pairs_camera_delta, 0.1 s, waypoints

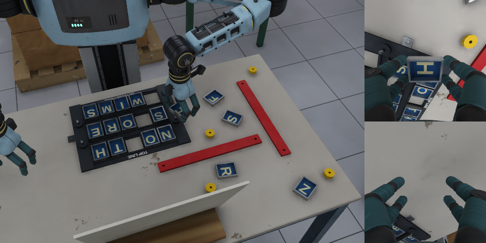R -449 107 969, 0 63 78, -93 -28 23, 65, tips 19 -41 131, 19 41 131, -19 41 131, -19 -41 131. L -4 -39 1094, 1 63 78, 64 59 -49, 55, tips 19 35 131, 19 -36 131, -19 -36 131, -19 35 131. Base. Camera 900, 0 -63 -78

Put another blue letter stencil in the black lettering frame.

R: position x=+0 y=+0 z=+0 rotation rx=+0.1 ry=+0.1 rz=-0.1 grip=+1 thumb thumb_x=+0 thumb_y=+1 thumb_z=+0 index index_x=+0 index_y=+1 index_z=+0 middle middle_x=+0 middle_y=+1 middle_z=+0 ring ring_x=+0 ring_y=+0 ring_z=+0 | L: position x=-115 y=+2 z=+18 rotation rx=+0.3 ry=+11.6 rz=+15.6 grip=-16 thumb thumb_x=+0 thumb_y=-2 thumb_z=+0 index index_x=+0 index_y=+3 index_z=+0 middle middle_x=+0 middle_y=+2 middle_z=+0 ring ring_x=+0 ring_y=-2 ring_z=+0 | base forward=+0 left=+0 turn_left=+0.0
